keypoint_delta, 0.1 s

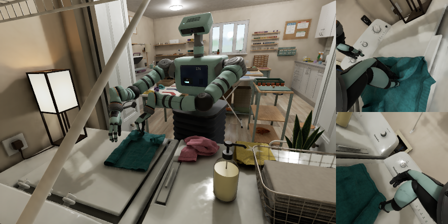R -245 343 639, -3 99 -14, 0 -14 -99, 53, tips 13 6 104, 18 72 106, 3 72 105. L -175 422 825, -4 100 -4, 70 5 71, 0, tips 12 -32 106, 18 -42 105, 3 -40 106. Base. Camera 470, -2 35 94, 100 6 0

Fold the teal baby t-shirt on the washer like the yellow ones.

R500500500500499496500501505t500500500i500500500m500500500 L507497498499499499499499499t502477490i498515493m501508495 B500500500
